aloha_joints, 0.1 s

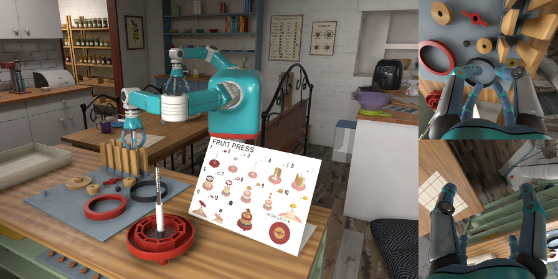R joints 103 78 -82 115 -67 90 147, 394 -281 318, 0 0 -100, 0 100 0, 126, tips 0 -73 123, 72 0 123, 0 72 123, -72 0 123. L joints 55 81 -50 111 -92 95 -20, 407 408 186, -2 9 -100, 46 -88 -9, 32, tips 0 23 123, 22 0 123, 0 -22 123, -22 0 123. Torso joints 513. Base. Camera -120 1608 632, 16 -94 -31, -99 -16 0
[0.955, 1.419, -0.871, 1.944, -1.604, 1.650, -0.356, 0.25, 0.000, 0.023, 0.123, 0.022, 0.000, 0.123, 0.000, -0.022, 0.123, -0.022, 0.000, 0.123, 1.792, 1.361, -1.425, 2.000, -1.167, 1.574, 2.572, 1.00, 0.000, -0.073, 0.123, 0.072, 0.000, 0.123, 0.000, 0.072, 0.123, -0.072, 0.000, 0.123, 0.513, 0.000, 0.000, 0.000]

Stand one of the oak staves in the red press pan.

[0.962, 1.334, -0.869, 1.898, -1.598, 1.612, -0.411, 0.25, 0.000, 0.023, 0.123, 0.023, 0.000, 0.123, 0.000, -0.022, 0.123, -0.023, 0.000, 0.123, 1.793, 1.360, -1.425, 2.001, -1.166, 1.574, 2.573, 1.00, 0.000, -0.073, 0.123, 0.072, 0.000, 0.123, 0.000, 0.072, 0.123, -0.072, 0.000, 0.123, 0.513, 0.000, 0.000, 0.000]
